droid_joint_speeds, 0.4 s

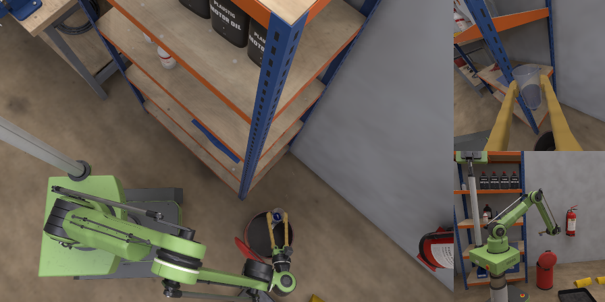R joints 18 57 148 72 106 -94, 769 7 805, 1 95 -30, 100 -3 -4, 46. Torso joints 186. Camera 575 -111 2213, 0 27 -96, 100 -3 -1

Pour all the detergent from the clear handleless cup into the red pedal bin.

[0.17, 0.21, 0.14, -0.27, 0.11, 0.10, 0.57, 0.000]
